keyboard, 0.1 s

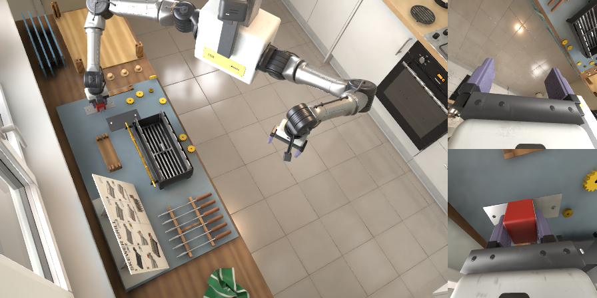R -373 1524 1029, 0 100 0, 89 0 46, 44. L 386 1063 608, 0 100 0, -89 0 46, 94. Base. Camera 2454, 14 87 47, 99 -16 0

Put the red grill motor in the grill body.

R> d18 r10 s8 x10
